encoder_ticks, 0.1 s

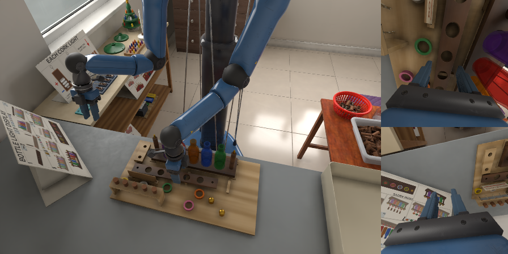R joints 38 1 114 8 -105 -36, 399 -429 197, 21 1 -98, -1 100 0, 33. L joints -33 23 58 -3 -83 124, 485 -35 50, 0 6 -100, -100 -1 0, 60. Torso joints 774. Base. Camera 936 157 855, -65 -20 -74, -26 96 -3
2482,2059,3342,2137,849,1642,33,1673,2308,2711,2018,1103,3458,60,774,0,0,2048

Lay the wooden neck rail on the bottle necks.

2481,2059,3342,2137,849,1642,33,1677,2314,2676,2023,1135,3449,60,774,0,0,2048
